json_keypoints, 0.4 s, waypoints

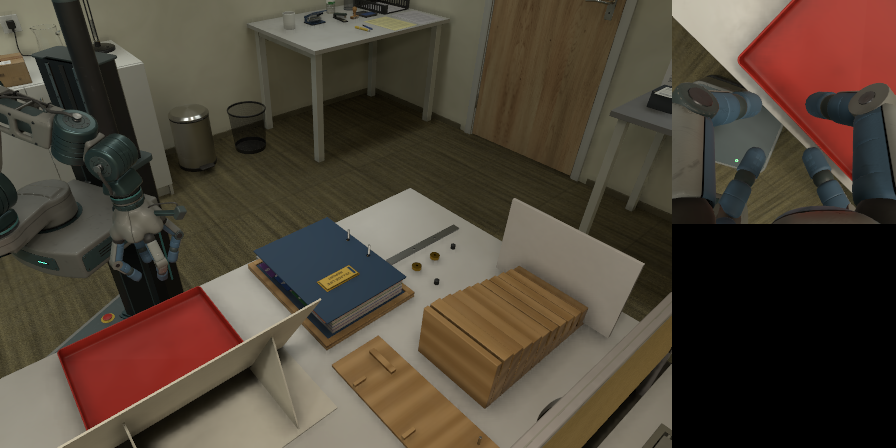R 139 440 904, -2 7 -100, 91 -41 -5, 61, tips 0 -40 157, 40 0 157, 0 40 158, -40 0 158. Base. Camera 693 1141 1597, -73 -35 -59, -42 91 -1
{"arm": {"points": [141.6, 431.4, 1024.0, 102.0, 456.4, 906.3, 175.8, 423.2, 902.4], "thumb": [0.0, -40.1, 157.3], "index": [39.7, 0.0, 157.4], "middle": [0.0, 39.9, 157.6], "ring": [-39.8, 0.0, 157.8]}, "base": [0.0, 0.0, 0.000]}

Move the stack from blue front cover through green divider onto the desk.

{"arm": {"points": [142.2, 430.8, 1023.9, 102.6, 456.1, 906.3, 176.2, 422.8, 902.2], "thumb": [0.0, -40.0, 157.3], "index": [39.7, 0.0, 157.1], "middle": [0.0, 39.9, 157.8], "ring": [-39.7, 0.0, 157.8]}, "base": [81.6, 7.5, 0.189]}
